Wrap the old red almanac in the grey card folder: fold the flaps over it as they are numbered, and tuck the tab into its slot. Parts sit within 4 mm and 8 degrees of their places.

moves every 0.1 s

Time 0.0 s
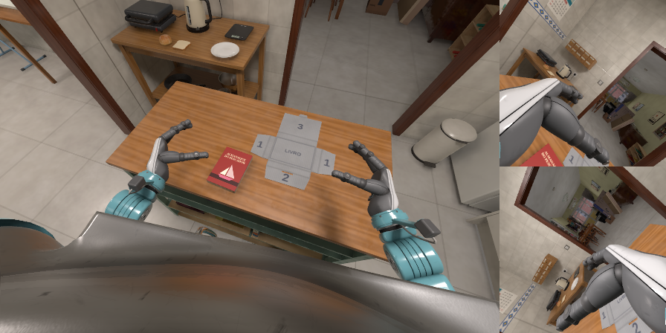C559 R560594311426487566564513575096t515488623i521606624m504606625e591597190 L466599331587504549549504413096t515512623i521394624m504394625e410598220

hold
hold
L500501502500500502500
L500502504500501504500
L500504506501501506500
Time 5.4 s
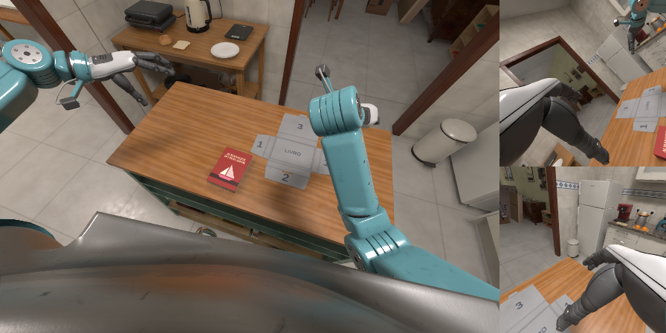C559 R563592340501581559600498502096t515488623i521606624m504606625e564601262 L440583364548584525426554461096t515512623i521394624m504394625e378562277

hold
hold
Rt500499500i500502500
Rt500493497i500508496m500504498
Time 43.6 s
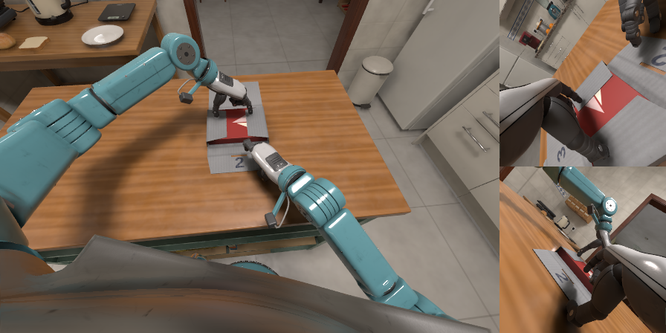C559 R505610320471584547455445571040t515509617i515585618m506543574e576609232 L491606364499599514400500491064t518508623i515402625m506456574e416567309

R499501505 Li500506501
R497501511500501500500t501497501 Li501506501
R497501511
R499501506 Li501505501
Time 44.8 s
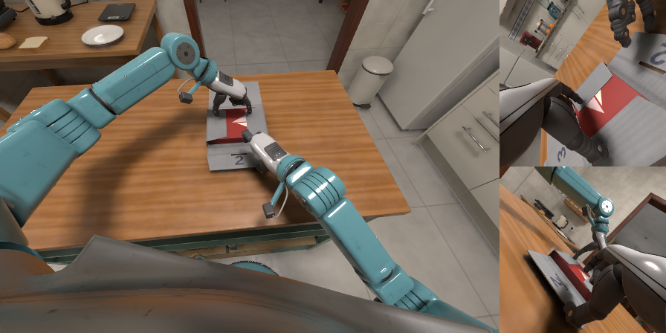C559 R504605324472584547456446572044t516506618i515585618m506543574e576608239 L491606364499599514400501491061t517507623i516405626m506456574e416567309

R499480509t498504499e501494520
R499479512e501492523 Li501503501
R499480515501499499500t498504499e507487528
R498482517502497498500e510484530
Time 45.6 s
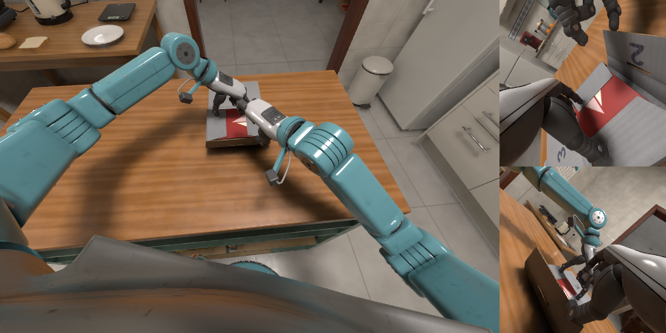C559 R502590335473583548448445565040t515510617i515585618m506543574e580597259 L491606364499599514400501491061t518507622i516406626m506456574e416567309

R495502520507489492500e506486517
R495503521507488492500t499500500 Li501502501
R496505516508487492500t499499500
R497511508509485491500
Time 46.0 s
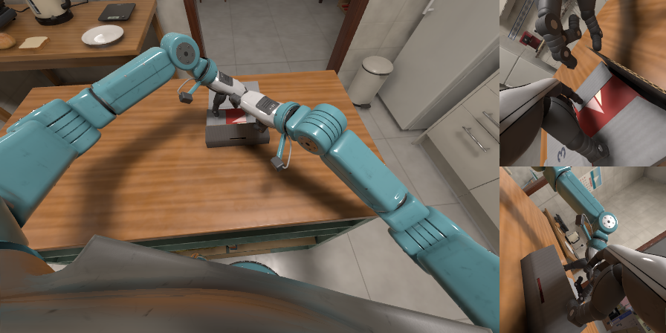C559 R500591344474581553429447547040t514510617i515585618m506543574e584590267 L491606364499599514400500491061t519507622i516405626m506456574e416567309

R496514503510483490500t500499501 Li501501500
R496514503511481488500
R496515503512479486500t500499501 Li501500500
R497518500513477484500t500499501 Li501500500
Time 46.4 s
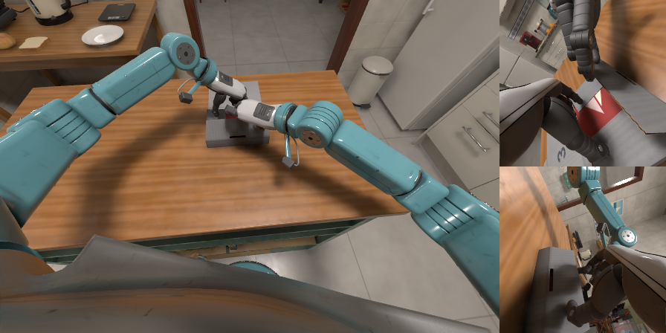C559 R498596345473576559412456517040t514509617i515585618m506543574e591580273 L491606364499599514400500491061t519507622i516405626m506456574e416567310

R499519496514474483500
R501519494515473482500t502498500e508463518 Li501500500
R504519493517472481500e502476512
R505520490517470480500t502496500
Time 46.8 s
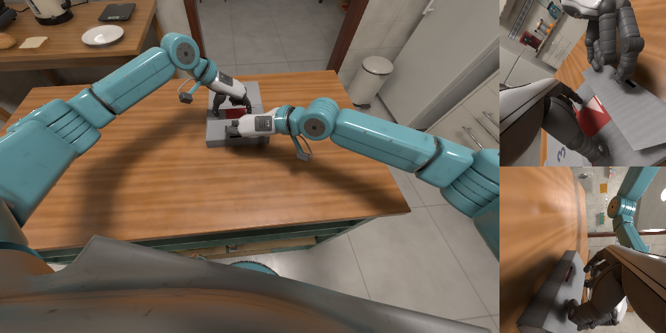C559 R499603343470570565405483474038t513511617i515585618m506543574e595565280 L491606364499599514400500491061t519507622i516405626m506456574e416567309

R504516491513476485500t503495500
R501509495505488493500t504494501
R500504498500496498500
Rt505495501
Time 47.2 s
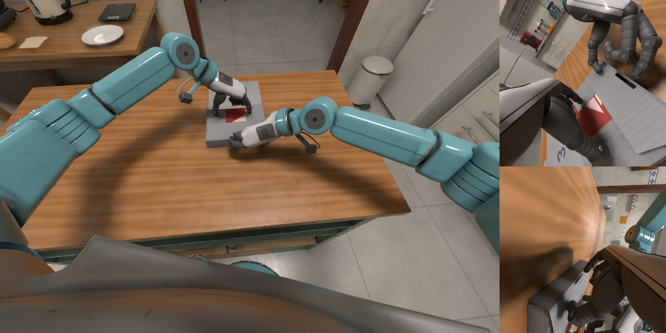C559 R499606341465566566412500453041t514509617i515585618m506543574e594564281 L491606364499599514400500491062t519507622i516405626m506456574e416567309

hold
hold
Rt504497500
hold
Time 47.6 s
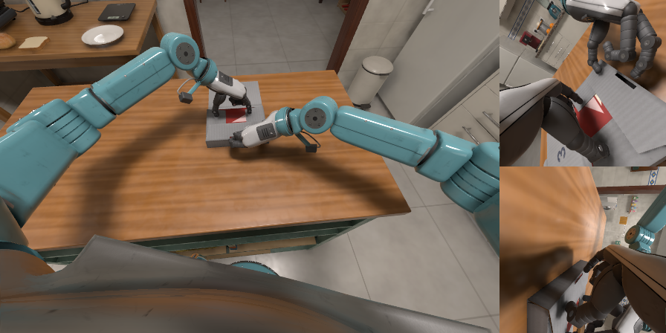C559 R499606341465566566412500453043t514507618i515585618m506543574e594564281 L491606364499599514400500491062t519507622i516405626m506456574e416567309

hold
Rt504498499 L500502500t499499501i501501501
L500496499t497488503i500507501
Rt505499500 L500490501499499500500t497485497i500510494
L497491509498490498500t497484490i499507494
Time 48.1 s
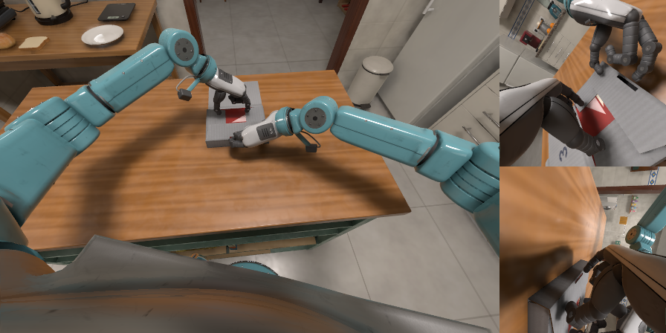C559 R499606341465566566412500453043t515507617i515585618m506543574e593564281 L491604364499599513401500489044t516495623i516414624m506456574e416566310

L494496516496481495500t498489486i499505489e496497500
Rt504500500 L492501519495476494500t500491486i500507485
L492501520494475494500t500495492i501510488
Rt504500500 L492501520494475495500t501495495i501503492
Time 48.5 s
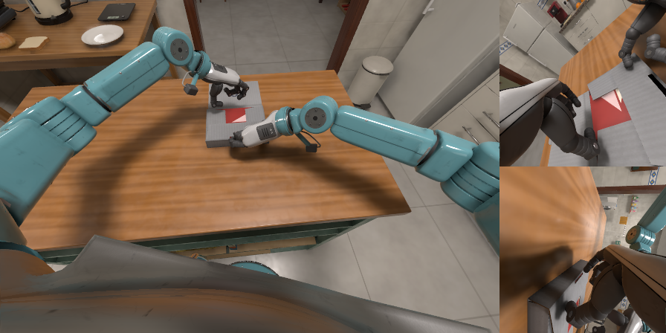C559 R499606341465566566412500453042t515507617i515585618m506543574e593564281 L488604372504600505411506455029t516484608i516423609m506456574e415566309

L492501520495476495500t500499499i500499500
Rt504500500 L493502520495476494500t501492498i501507498m500500499
L494502521495476494500t500499500i500502500m500500501
L494501521495476494500m500500501
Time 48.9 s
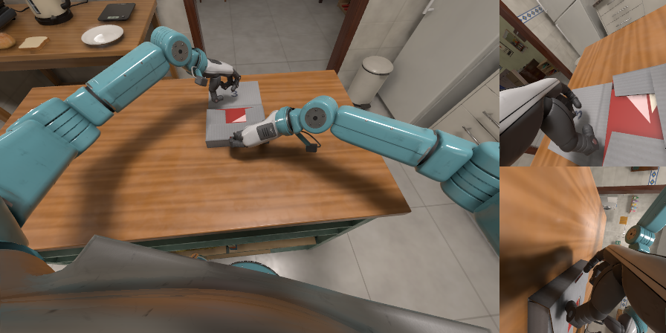C559 R499606341465566566412500453042t515508617i515585618m506543574e594564281 L485604381511599500433507426023t516480606i516426607m506456574e416567309

Rt504501500 L494500521494475495500
L494501521494475495500i500499500
Rt504501500 L495500522495476495500
L494500522495476494500
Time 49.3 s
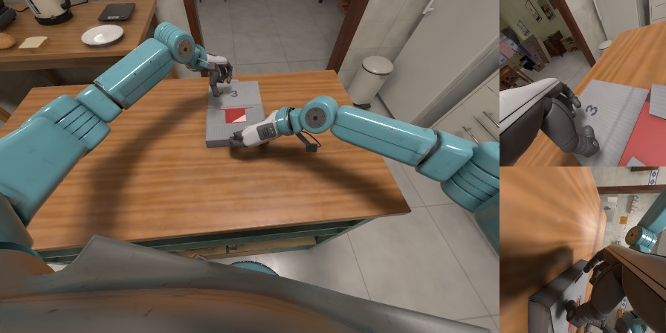C559 R500606342465566566412501453041t515508617i515585618m506543574e593564281 L483604390520598496465504407026t516481607i516425608m506456575e420567311

L494500523495475494500
L494501523495475495500
Rt504501499 L495500523495476495500
L495501524495476495500
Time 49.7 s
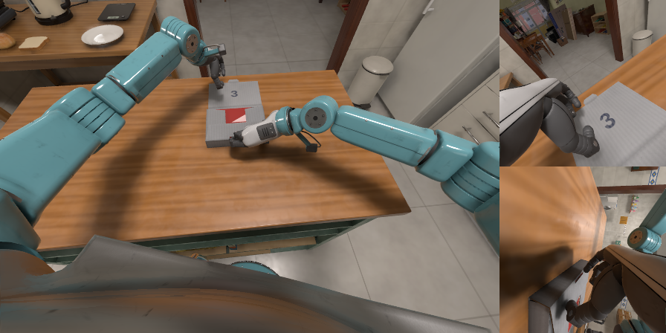C559 R500606342465566566412501453041t515509617i515585618m506543574e594564281 L481604400529596497501497400026t516481607i516425608m506456575e428565314

L495504524495476495500
L495510522496479495500
L496517519497484496500
L497523512498492499500
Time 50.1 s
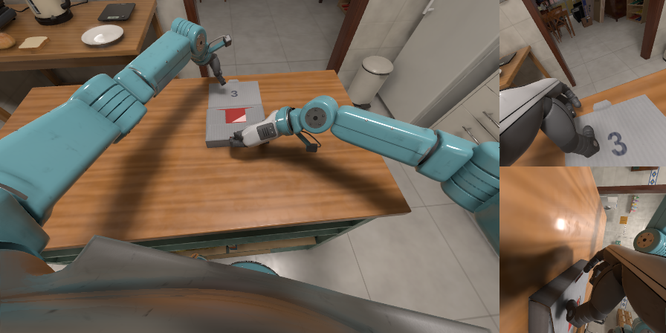C559 R500606342465566566412501453041t515509616i515585618m506543574e594564281 L479608408536593500526490404026t516481607i516425608m506456575e440561317

Rt503501500 L499522507
L500515503
L500505501501500500500
hold
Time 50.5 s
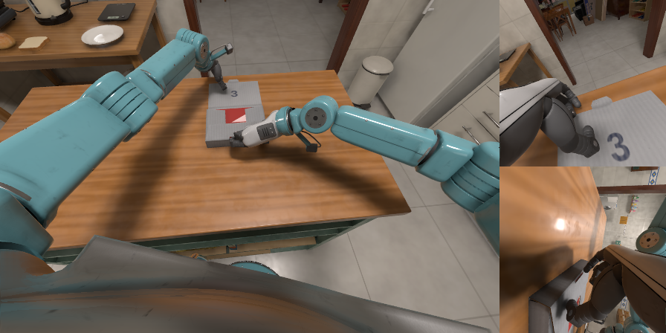C559 R500606342465566566412501453040t515509616i515585618m506543574e593564281 L479614410536593500528490404026t516481607i516425608m506456575e445560317

hold
L499505500
Rt502501499 L497508499500499500500
Rt502501500 L498506496
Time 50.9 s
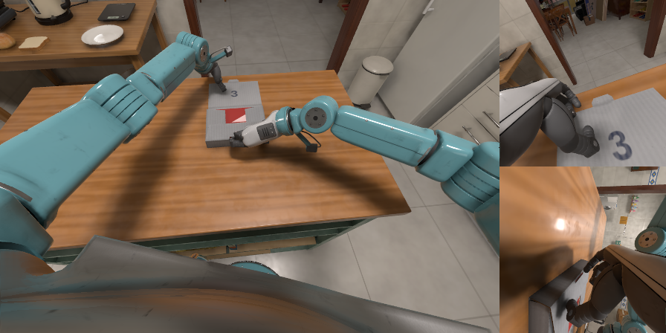C559 R500606342465566566412500453040t515510616i515585618m506543574e593564281 L478616409535594501528490405026t516481607i516425608m506456575e445561317

L499503492
Rt502501500 L501501493
L500500497
L501498499
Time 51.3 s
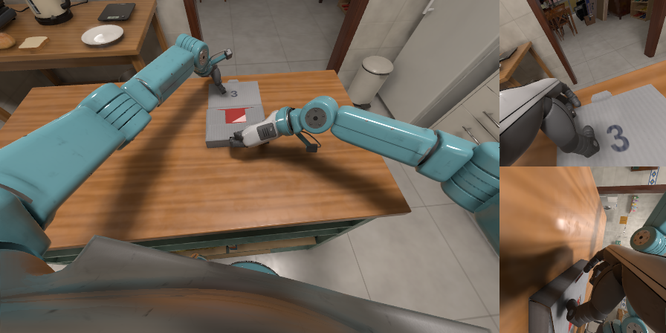C559 R500606341465566566412500453040t515510616i515585618m506543574e594564281 L478617407535594501529490405027t516481607i516423608m506456575e441564316

Rt501500500 L500495500i500502500
L500493500499500500500
L500492499498500499500i500503499
L500490499498500499500i500503499e497492502
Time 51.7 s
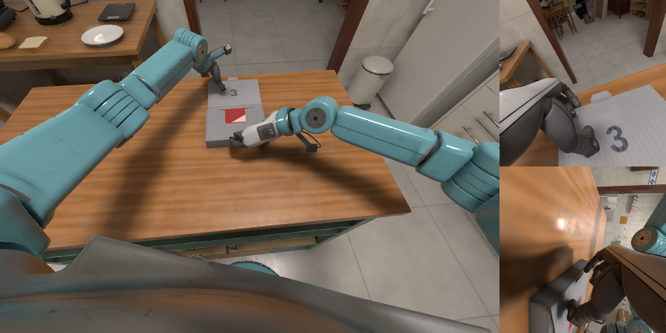C559 R500606341465566566412500453040t515510616i515585618m506543574e594564281 L478613407536593499528488405027t516482607i516423608m506456575e440563316

L500489498e494494502
L500487498498500500500i500504499
L501485497497500499500
L501480495497500499500
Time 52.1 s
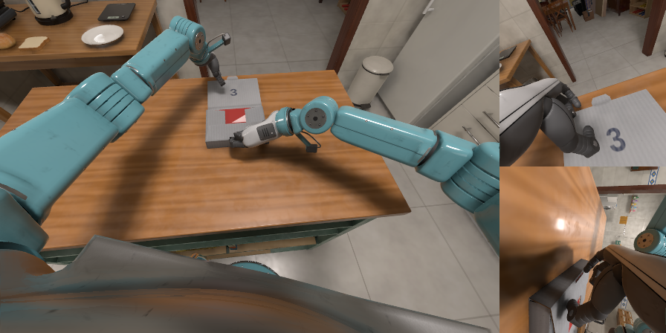C559 R500606341465566566412500453040t515510616i515585618m506543574e594564281 L479607406537593496528485405025t516482607i516426607m506456575e439560317

L500476493497500499500
Rt502499500 L500472490496501499500i500499500
L502470487496502499500
L501468482496503499500i500498500
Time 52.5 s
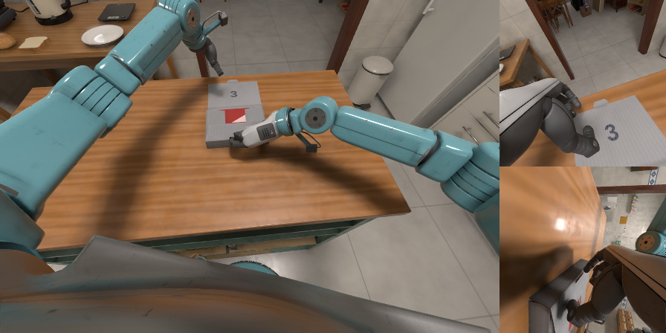C559 R499606341465566566412500453040t515510616i515585618m506543574e594564281 L479595401538592491526480406025t516481607i516426607m506456575e434558318

L501468478495503498500
L501469473495503498500
L502471469495504499500
L503475463496505499500e479498496
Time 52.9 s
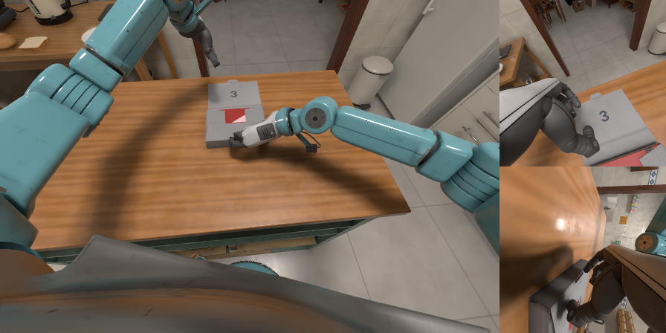C559 R499606341465566566412500453040t514509616i515585618m506543574e594564281 L480582388539591483521474406026t516481607i516425607m506456575e427557317

L504479459496505499500
L503485456496505500500
L503490455497505500500
Rt502500500 L504496455497505499500
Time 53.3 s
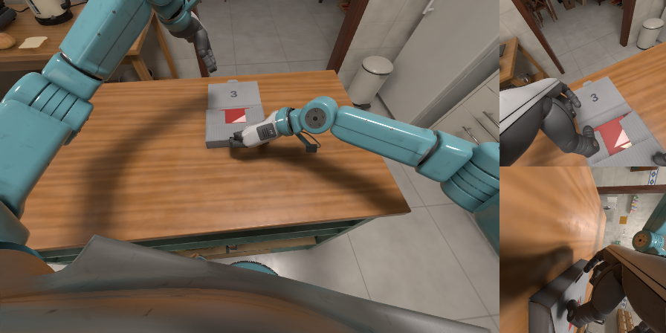C559 R499606341465566566412500453040t514509616i515585618m506543574e593564281 L481576369538590478515470406026t516481607i516425607m506456575e418558314

L504501456496505499500
L503507458495505498500
L502511460493504497500
L502514466489502494500
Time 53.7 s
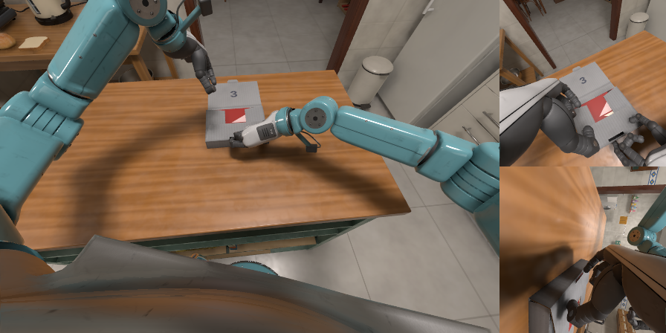C559 R500606341465566566412500453040t514510616i515585618m506543574e594564281 L482579351539586469508463408026t516481607i516425607m506456575e411563309

L502517472487500491500
Rt503501500 L502521478488498489500e486516484
L501525483491496488500
L500528492497496488500
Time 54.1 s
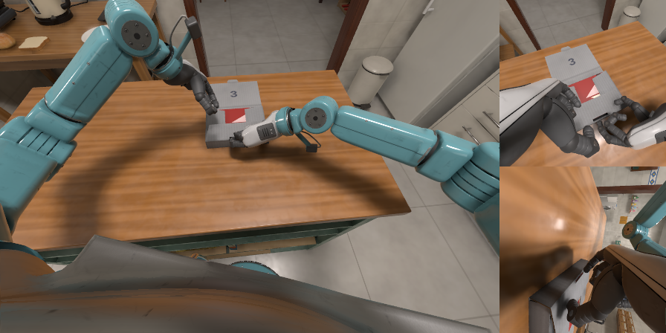C559 R500606341465566566412500453039t515510616i515585618m506543574e594564281 L483587342554573458504448414026t516481607i516425607m506456575e405570302

L500529502502496488500
L499526513505495488500
L498521521507495488500
L498518525509497489500
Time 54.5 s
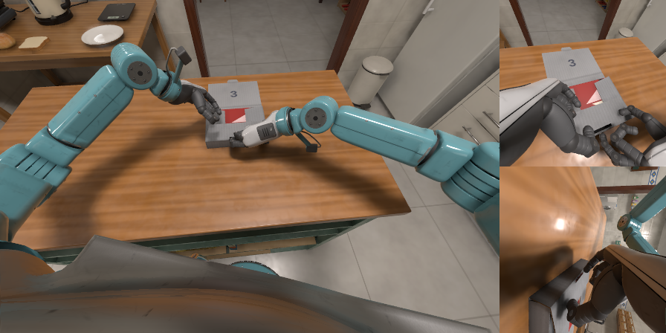C559 R500606342465566566412500453039t515510616i515585618m506543574e594564281 L483597348568565468501455411026t516481607i516425607m506456575e401578293

L499515524509498491500
Rt502500500 L499509515
L499504506502499498500
hold
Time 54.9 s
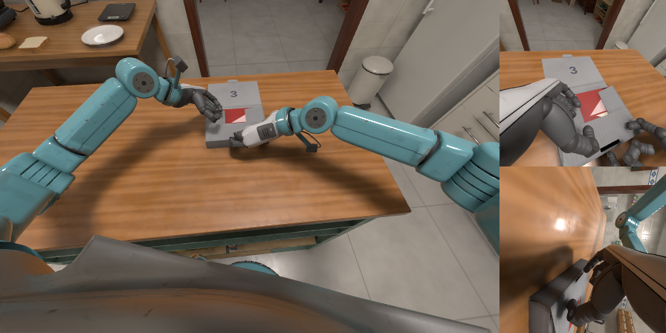C559 R500606341465566566412500453039t515510616i515585618m506543574e594564281 L483601354573563473499461408026t516481607i516425607m506456575e401581290

L500500500
L500498500
L500492500
L500488503500500501500
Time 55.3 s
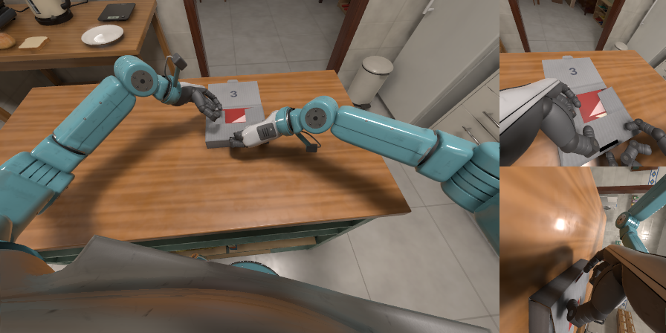C559 R500606341465566566412500453040t515510616i515585618m506543574e594564281 L483598354573563473499461408026t516481607i516425607m506456575e401581291

L499492520502498506500
L497501538505496511500
Rt502499500 L497505547506495513500
L496506549506495513500
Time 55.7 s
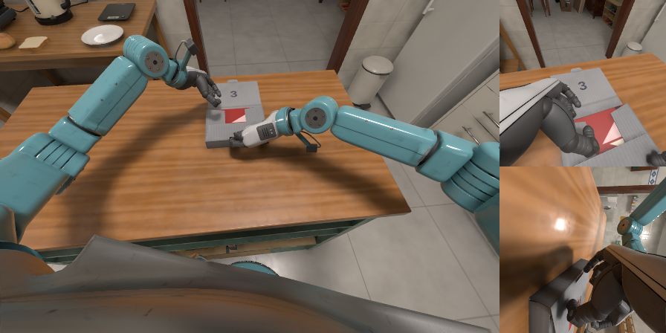C559 R500606341465566566412500453040t515510616i515585618m506543574e594564281 L482599367565573480508467406026t516481607i516425607m506456575e408577299

L496505549506495513500
Rt502500501 L497506549506495514500
L497506549506495514500
L496507549506495514500
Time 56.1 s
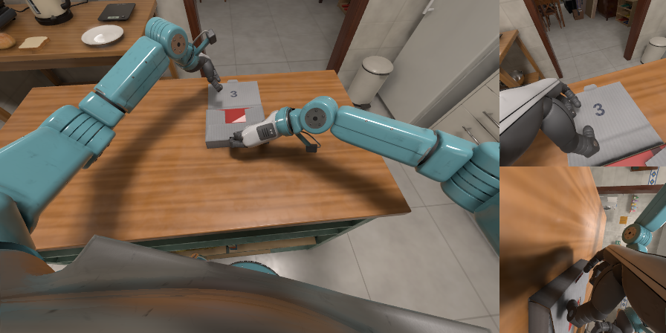C559 R499606341465566566412500453040t515510616i515585618m506543574e594564281 L479602392549587492521479405026t516481607i516425607m506456575e421571309

L496509547506495513500
Rt502500500 L497511543506495511500
L498516531505496508500
L499521519503498505500
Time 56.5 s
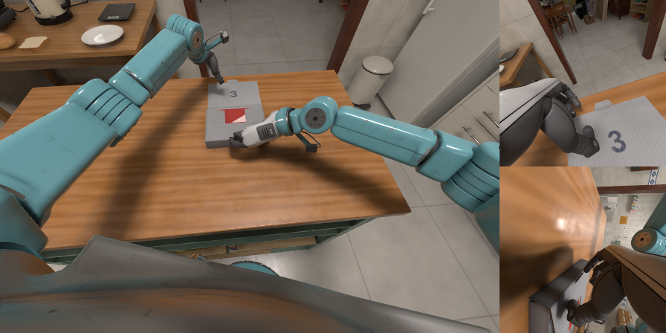C559 R499606341465566566412500453040t515510616i515585618m506543574e593564281 L478607407537593500529488405026t516481607i516425607m506456575e437563316

L499523510
L499522505
L499514503
hold
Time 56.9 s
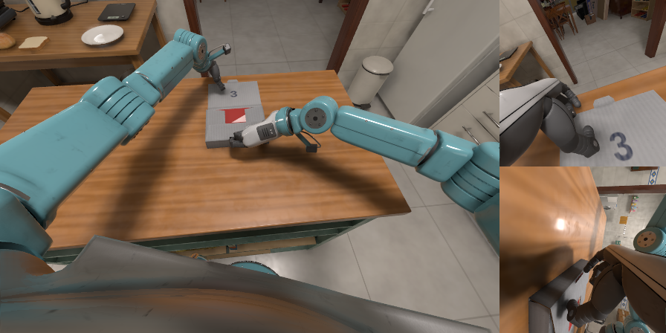C559 R499606341465566566412500453040t515510616i515585618m506543574e594564281 L478615409536593500529489405026t516481607i516425607m506456575e443562317

hold
hold
L500505500
L500508499
L501507495
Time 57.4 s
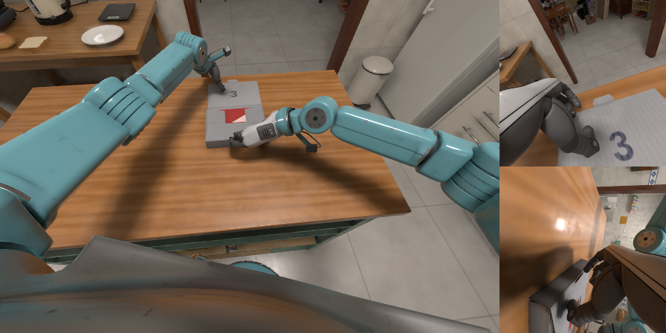C559 R499606341465566566412500453040t515510616i515585618m506543574e594564281 L478616409536593501529489405026t516481607i516425607m506456575e444562316

L501503492
L500501493
Rt502499500
Li500502500
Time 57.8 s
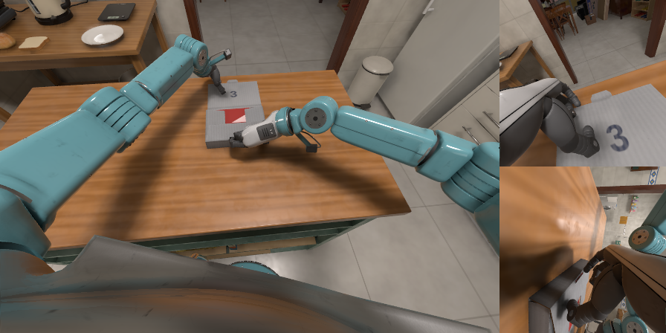C559 R499606341465566566412500453040t515510616i515585618m506543574e594564281 L478617407536593501529490405027t516482607i516423608m506456575e440566315

hold
Li500503500
hold
Li500504500
L500500499
L500498499i500504500
L501497499i500505499
L501497499
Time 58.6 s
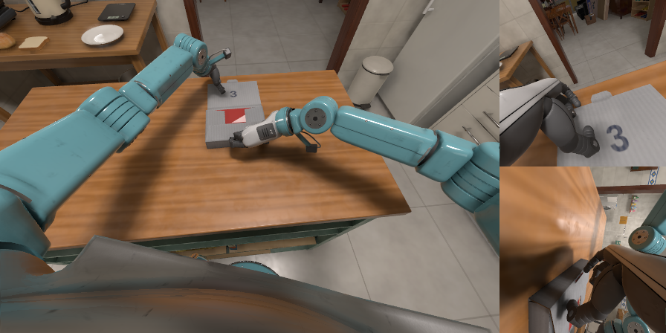C559 R499606341465566566412500453040t515510616i515585618m506543574e594564281 L478616407536593501529490405027t516482607i516423609m506456575e440566315

L501496499
L501495499499500500500i501506498
L501494499
Rt502500500 L502494498499500500500
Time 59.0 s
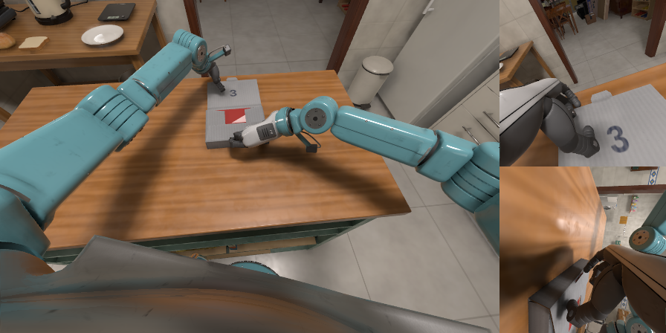C559 R499606341465566566412500453040t515510616i515585618m506543574e594564281 L478614407536593500529489405027t516482607i516424608m506456575e439565315

L502493498498500499500i501506498
L502491498
Rt501500501 L502489497498501499500
L502487496498501499500e495493502
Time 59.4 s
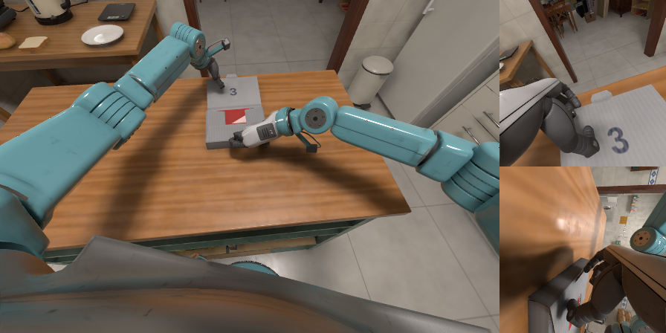C559 R500606341465566566412500453040t515510616i515585618m506543574e594564281 L478610406536593498529487405026t516482607i516425607m506456575e438564316

L502482494497500499500e493491502
L502476492496500499500i500505499e493492502
L502473489496501499500e491493503
L502472488496502499500
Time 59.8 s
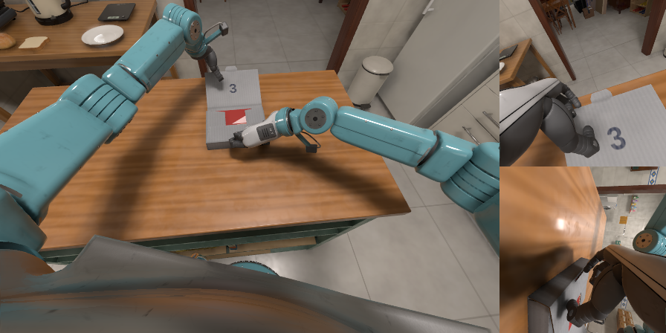C559 R499606341465566566412500453040t515510616i515585618m506543574e594564281 L478601403538592494529482406025t516481607i517426607m506456575e435560317

R499502498 L501482491497502499500
L501493496i500502500
hold
Li500501500
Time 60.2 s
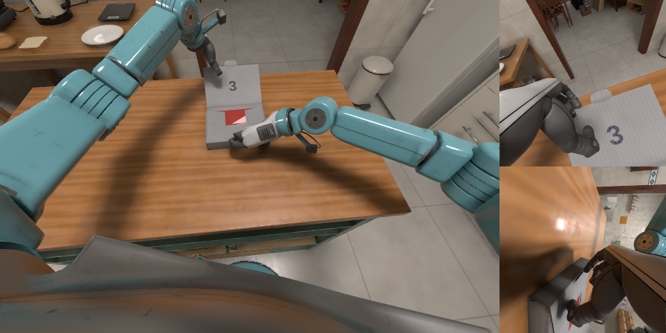C559 R499606341465566566412500453040t515510616i515585618m506543574e594564281 L478596400538592491527480406025t516481607i517427607m506456575e433559317

Li499500500
L501492493498500500500
L501478483497500499500
L501470473496501498500i500501500
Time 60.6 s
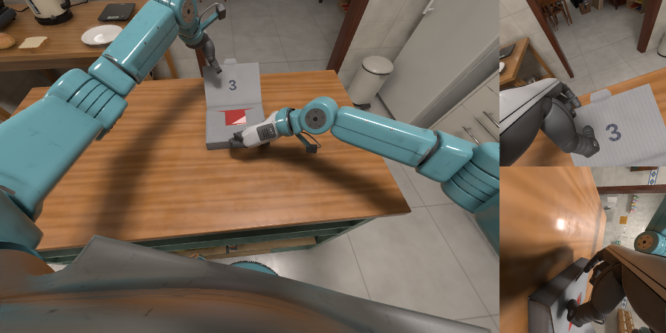C559 R499606341465566566412500453040t515510616i515585618m506543574e594564281 L478591397539592489527478406026t516481607i516425607m506456575e431559317

Rt501499500 L502470467495503499500
L503474463495505499500
L504478460496505499500
L504483457497505499500
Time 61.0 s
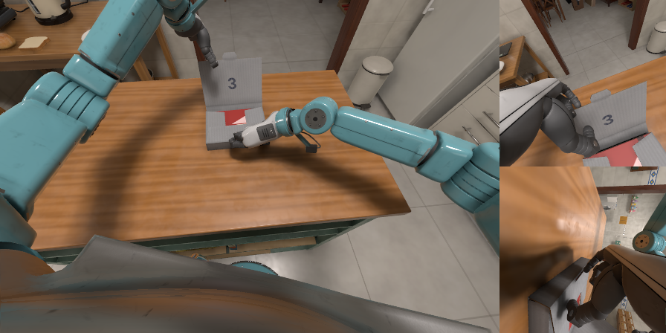C559 R499607341465566566412500453040t515510616i515585618m506543574e594564281 L479579381539590482521472406025t516481607i516426607m506456575e423559315

L505488456497505499500i499500501
L505494455496505500500
L505499456496505500500
L504504457496505499500e481505490
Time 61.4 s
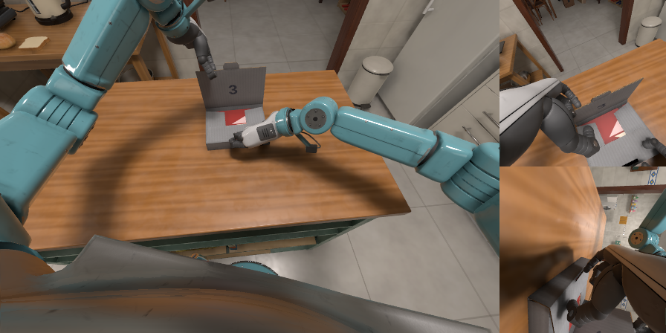C559 R499606341465566566412500453040t514510616i515585618m506543574e594564281 L481576364538590477515469406026t516481607i516425608m506456575e417563311

L503509459494504497500e478501490
Rt502499500 L503513464491503495500i500500499e483505489
L503515471488501492500
L502518476488498490500
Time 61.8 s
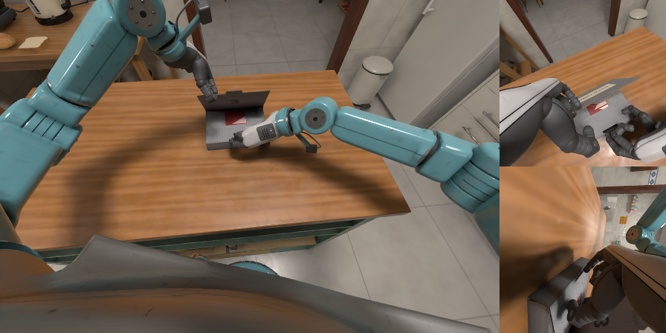C559 R499607341465566566412500453040t515510616i515585618m506543574e594564281 L483581346543583465508457410026t516481607i516425607m506456575e409566307

L501523480490496488500
L501527489495496487500
L500529498500496488500
L499528509504496488500i499499501
